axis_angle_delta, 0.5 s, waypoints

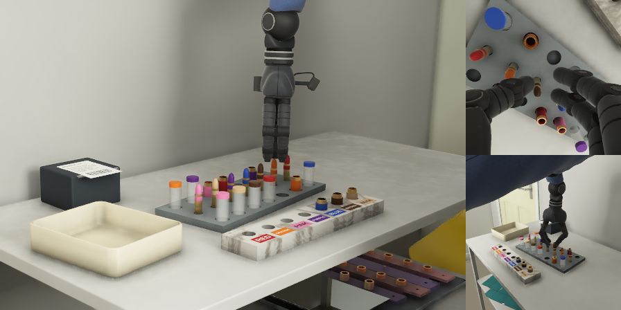R 748 -145 103, -3 8 -100, -43 90 9, 21, tips 0 -23 176, 15 21 177, -15 21 178. Camera 67 1276 472, 47 -85 -24, -87 -49 2

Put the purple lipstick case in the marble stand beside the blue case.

position: 7.6 -5.0 0.3; rotation: -0.49 -0.20 -0.85 2.8; gripper: 2.2; thumb: 0.0 -0.1 0.1; index: 0.0 0.0 0.1; middle: 0.0 0.1 0.1
